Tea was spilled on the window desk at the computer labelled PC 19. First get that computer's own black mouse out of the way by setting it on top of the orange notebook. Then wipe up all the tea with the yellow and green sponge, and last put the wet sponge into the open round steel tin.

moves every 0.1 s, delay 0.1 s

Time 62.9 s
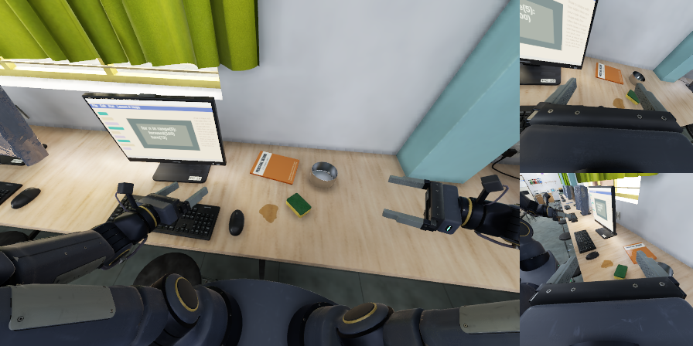C550 R580605320415524547549501587110e591540248 L448617334544530584588470464110e434534244

hold
R496504504499500500500
R492510510497501499500
R486519519495503498500 L499500499
R480527526492504497500 L499499499
R477531530491504497500
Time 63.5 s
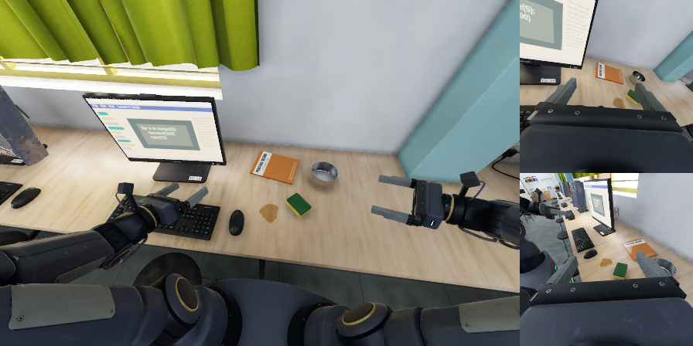C550 R575612328417529548551506586110e593542251 L448617334544530584588470464110e434534244

R474533533490505496500
R474533533491505496500
R472534532491505496500
R471534531491506496500
R470532529491506495500
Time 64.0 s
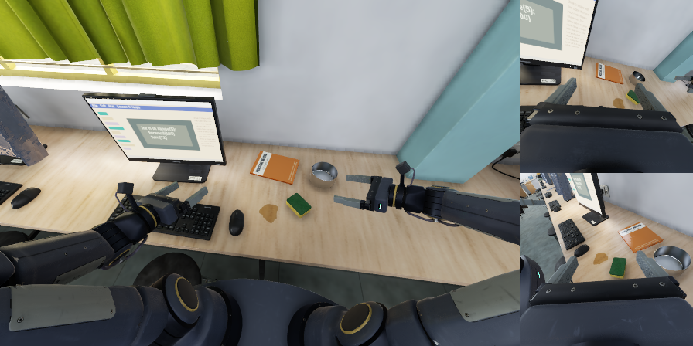C550 R560630345423543548559517579110e600548264 L448617334544530584588470464110e434534244

R468532527491506495500
R466532526491507495500
R464531524492507495500
R461530522493507495500
R460527519494508495500
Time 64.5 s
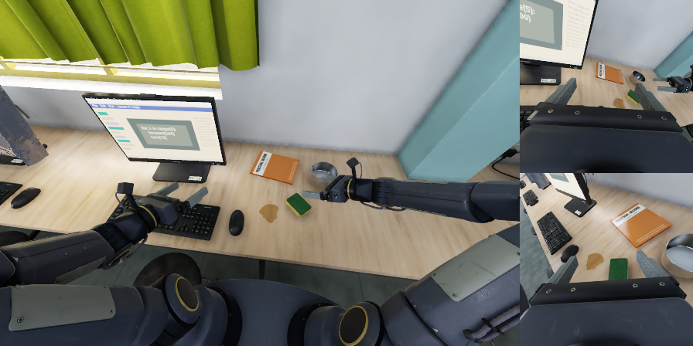C550 R544646357432555548568523570110e600554278 L448617334544530584588470464110e435534244

R457527516494508495500
R462522511495507495500
R471517504496505496500
R478512500497505497500
R481510501498505497500
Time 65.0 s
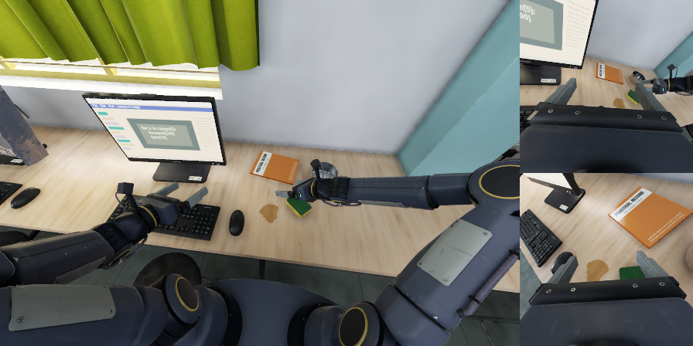C550 R523659363443566550578523559110e607573295 L448617334544530584588470464110e435534244

R480509504499506497500
R466513501498507496500
R458516498498509495500
R453517492499511495500
R454515487500512494500
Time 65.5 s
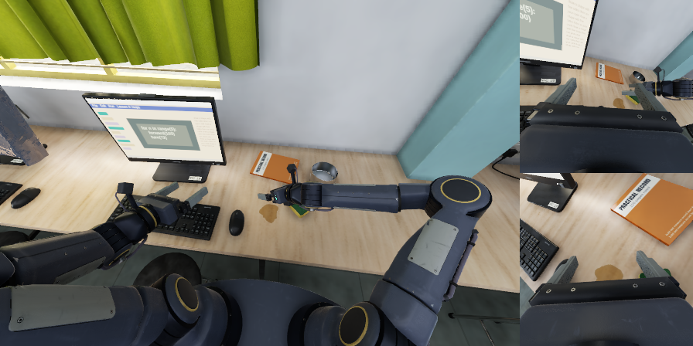C550 R508665363454571554586519548110e606592307 L448617334544530584588470464110e435534244

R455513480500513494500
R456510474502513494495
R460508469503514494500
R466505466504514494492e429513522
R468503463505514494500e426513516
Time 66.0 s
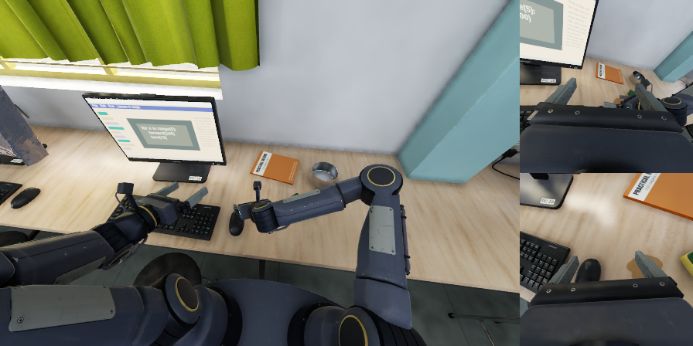C550 R486671350476573564596509526102e577603326 L448617334544530584588470464110e435534243

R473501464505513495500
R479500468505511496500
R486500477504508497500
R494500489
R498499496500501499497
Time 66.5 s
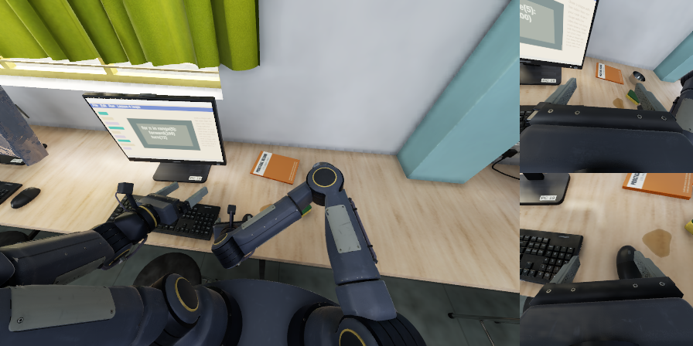C550 R474672335494568573600500508102e543609329 L448617334544530584588470464110e435534244

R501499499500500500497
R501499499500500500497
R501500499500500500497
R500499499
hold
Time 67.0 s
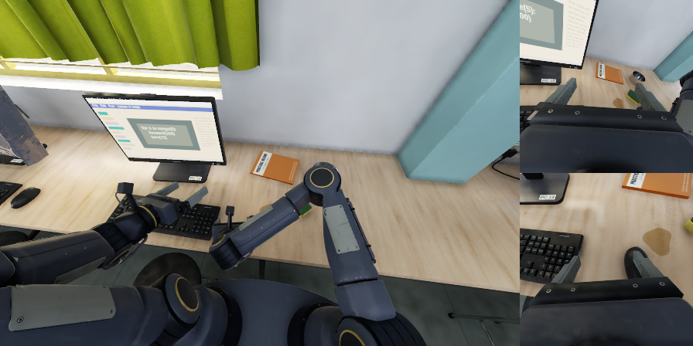C550 R474672335494568573600500508099e542609329 L448617334544530584588470464110e435534244

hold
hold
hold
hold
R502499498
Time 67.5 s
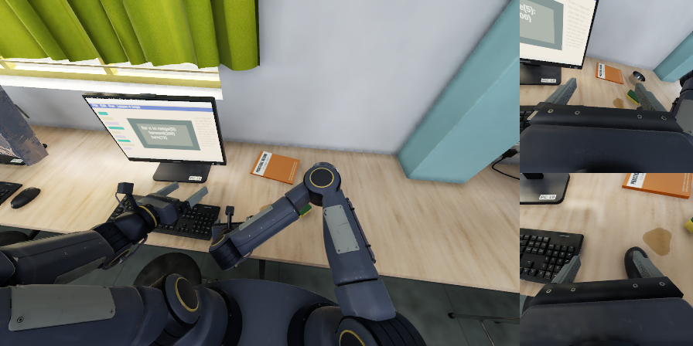C550 R474672335494568573600500508099e542608329 L448617334544530584588470464110e435534244

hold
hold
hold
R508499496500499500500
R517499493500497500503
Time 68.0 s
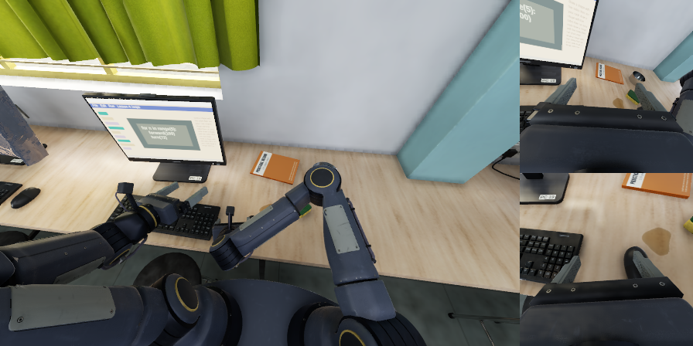C550 R474672335494568573600500508099e542608329 L448617334544530584588470464110e435534244

R529499489500494500500
R535501487500493500500
R537507488500492500500
R533515492500493500488
R518525500500496500500
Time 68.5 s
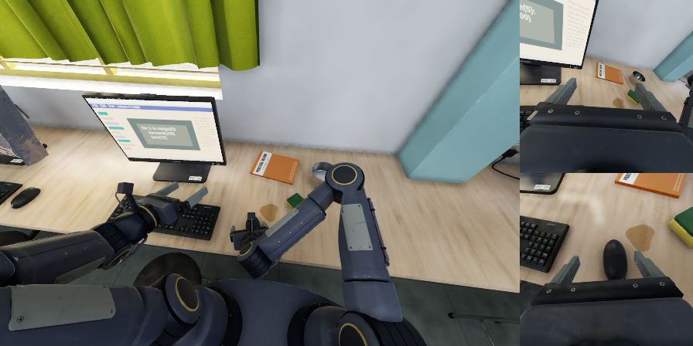C550 R491675330485568571598500521102e560607329 L448617334544530584588470464110e435534244

R506531507500499500484
R499527508
R499518506
R499509502
hold
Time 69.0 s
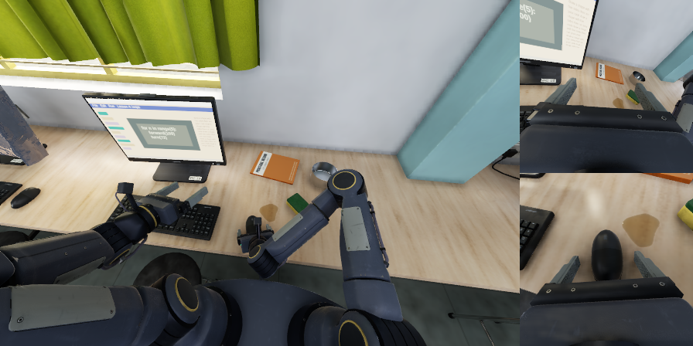C550 R493686333484568571598500521102e561613330 L448617334544530584588470464110e435534244

hold
R500499499500500500468
hold
hold
hold
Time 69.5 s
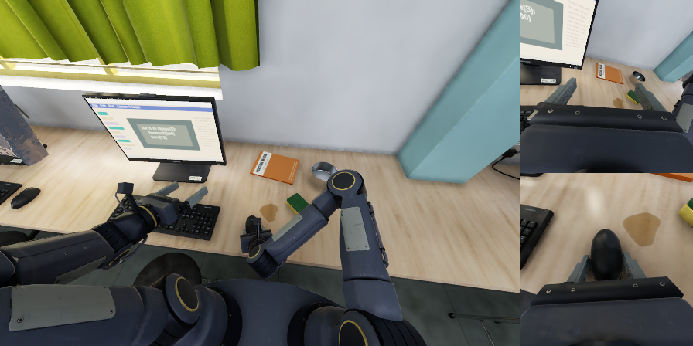C550 R492687333484568571598500521061e561614330 L448617334544530584588470464110e435534244

hold
R501499499501500500496
hold
hold
hold
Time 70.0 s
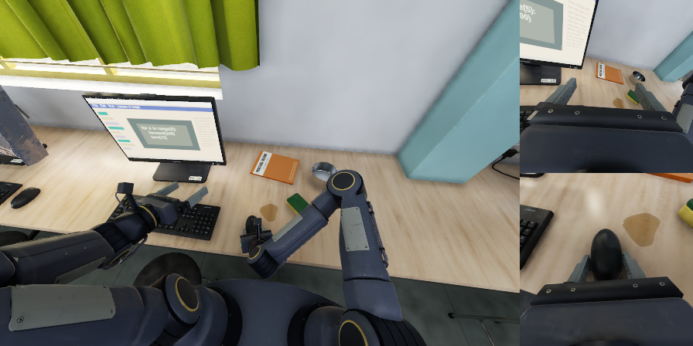C550 R493686333484568572598500521061e561614330 L448617334544530584588470464110e435534244

R500492500
R500485500
R501479502
R503477504
R503480506
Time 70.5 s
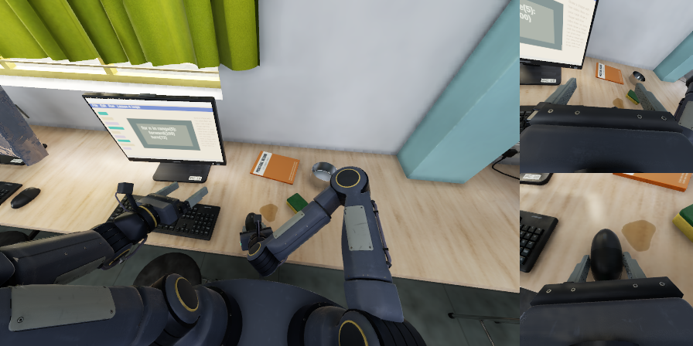C550 R493680333484568572598500521061e562610329 L448617334544530584588470464110e435534244

R502486505
R501492503
hold
hold
R504499510500499500500
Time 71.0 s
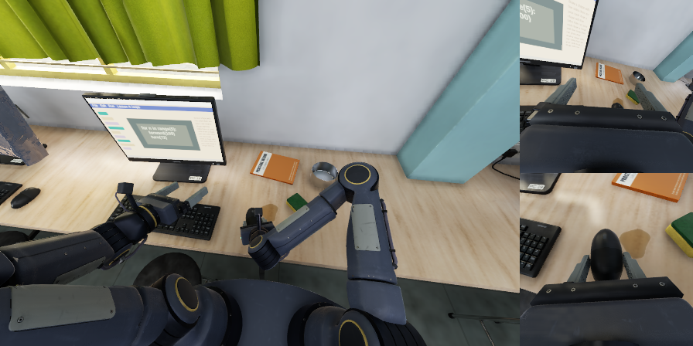C550 R493675335484568572598500521061e565605329 L448617334544530584588470464110e435534244

R508498522500498500500
R512498534500497500500
R514498543500496500500e537492490
R516498548500495501500e536493487
R516498550500495501500
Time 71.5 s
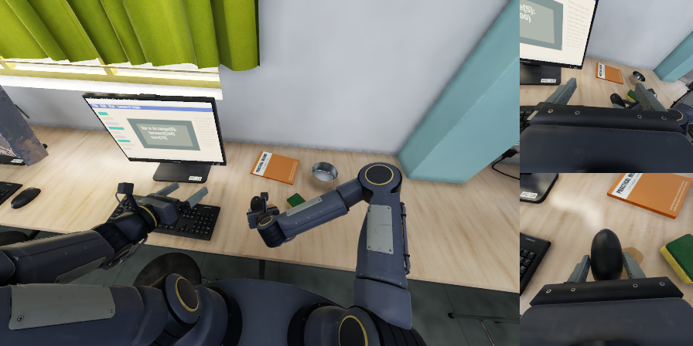C550 R498675352481569570596500526061e576602326 L448618334544530584588470464110e435534244

R517498550501495500500
R516497550501495500500
R517498551500495500500
R517498552500495500500
R517497552500495500500
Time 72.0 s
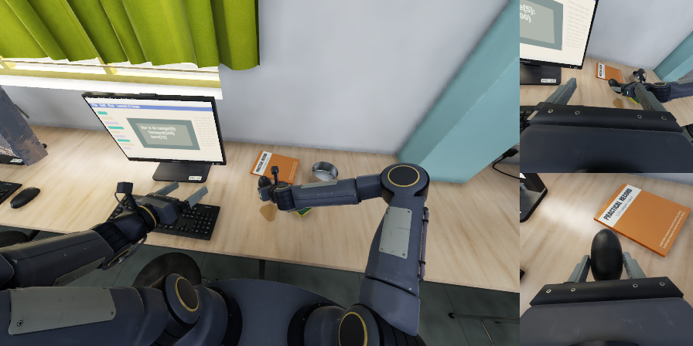C550 R507674382474568568593500536061e587596320 L448617334544530584588470464110e435534243

R516498550500495500500
R516498550500495500500
R516500548500495500500
R513504542
R511509535501498501500
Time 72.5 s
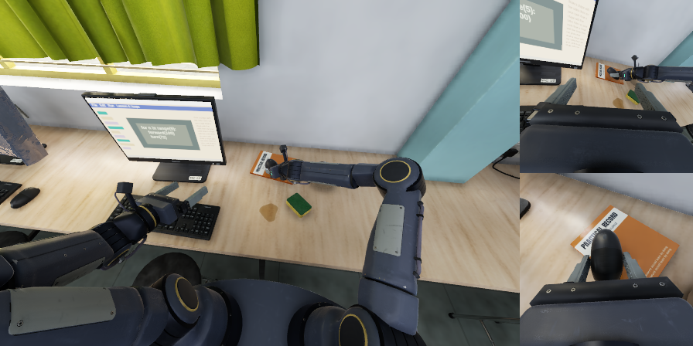C550 R515674406469569566590500543061e582593321 L448617334544530584588470464110e435534243

R508515527
R507518520
R503518510
R502513503500500500525
R501507500
